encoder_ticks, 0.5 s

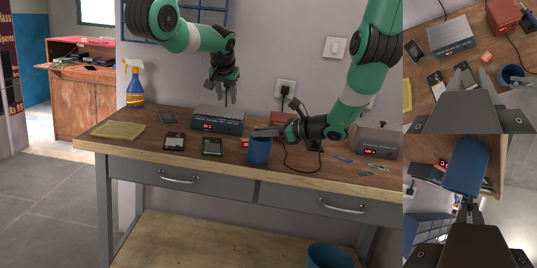R joints -3 -6 41 106 -53 23, 219 0 109, 47 80 -37, -88 42 -22, 10. L joints -29 -25 112 -16 -52 20, 269 110 193, 62 -9 -78, -25 -97 -8, 36. Torso joints 572. Base. Camera -703 37 447, 92 14 -37, 18 -98 8
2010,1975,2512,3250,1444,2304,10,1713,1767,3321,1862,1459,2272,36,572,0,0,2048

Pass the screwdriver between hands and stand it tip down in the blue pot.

2010,1995,2467,3269,1437,2273,36,1714,1767,3322,1862,1459,2271,36,572,0,0,2048
